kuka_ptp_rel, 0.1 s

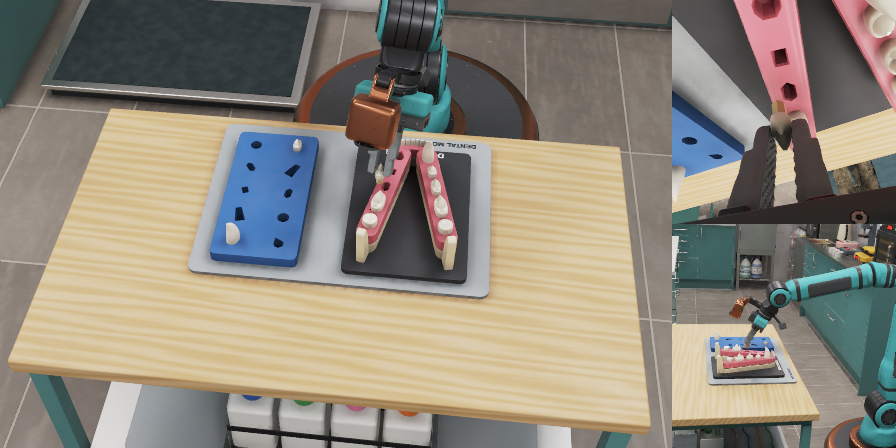R joints -10 -8 111 -8 49 16, 671 81 956, 48 -3 -88, 4 100 -1, 14. Camera 1652 317 1983, -62 -20 -76, -29 96 -1

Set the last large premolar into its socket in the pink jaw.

GRIP(9.5)
